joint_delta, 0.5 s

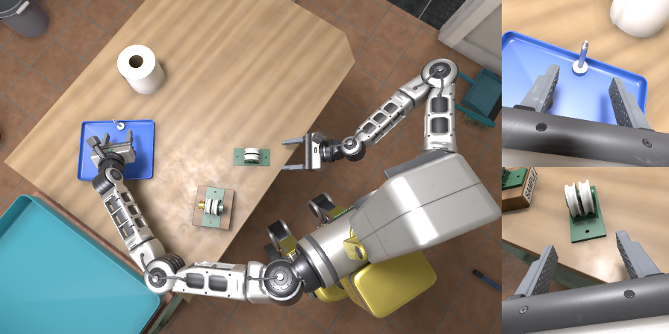R joints 90 44 -116 143 6 -43 -99, 337 11 51, 47 73 -50, 84 -54 0, 71. L joints 66 58 -61 61 100 -40 147, 661 433 65, 77 -26 -58, -34 -94 -3, 61. Torso joints 415. Base. Camera 189 229 1026, 17 -10 -98, -51 -86 0

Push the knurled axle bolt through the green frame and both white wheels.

L494498505488507505510500 B500500500
